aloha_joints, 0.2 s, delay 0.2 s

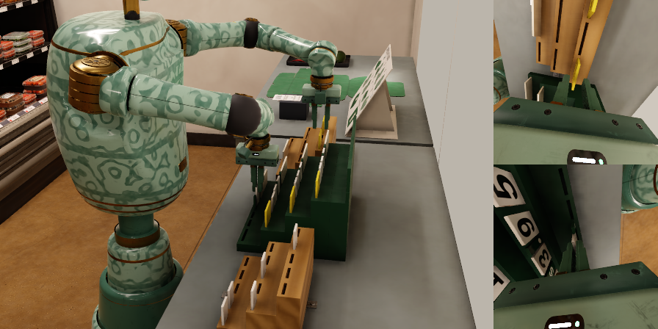R joints 83 -5 -109 91 -127 87 -16, 331 85 80, 0 0 -100, -100 0 0, 4. L joints 87 58 -91 96 -126 101 -84, 477 342 181, 1 1 -100, 100 0 1, 24. Torso joints 415. Base. Camera 610 -1361 778, -19 90 -39, 98 20 -1
[1.523, 1.020, -1.588, 1.671, -2.194, 1.759, -1.458, 0.22, 1.452, -0.079, -1.895, 1.591, -2.209, 1.512, -0.281, 0.04, 0.415, 0.000, 0.000, 0.000]

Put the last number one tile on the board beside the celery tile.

[1.522, 1.019, -1.587, 1.671, -2.195, 1.758, -1.456, 0.22, 1.433, -0.087, -1.911, 1.580, -2.227, 1.498, -0.269, 0.00, 0.415, 0.000, 0.000, 0.000]
